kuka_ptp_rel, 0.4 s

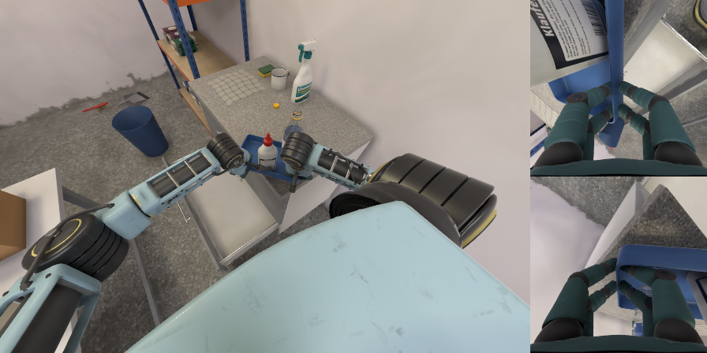R joints -17 44 -6 139 18 -113 -8, 315 -344 923, 11 -36 -93, 80 58 -14, 0, tips 18 -5 130, 19 7 127, -19 6 130, -19 -7 129. L joints 65 -7 -88 74 -131 67 -150, 457 -189 925, 31 -31 -90, -50 75 -43, 0, tips 19 6 130, 19 -7 131, -19 -7 131, -19 5 130. Torso joints 774. Camera 109 -43 1459, 42 -30 -86, -57 -82 0

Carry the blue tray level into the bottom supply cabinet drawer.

R: PTP_REL {A1 14.58, A2 -3.60, A3 -13.21, A4 -5.66, A5 -1.51, A6 -0.18, A7 -7.47}
R: SET_index({index_x 0.0, index_y 0.5, index_z 1.3})
L: PTP_REL {A1 -1.20, A2 11.43, A3 1.33, A4 12.86, A5 -4.49, A6 6.30, A7 12.44}
L: SET_index({index_x 0.0, index_y 0.5, index_z -1.3})
L: SET_middle({middle_x 0.0, middle_y 0.5, middle_z -1.4})
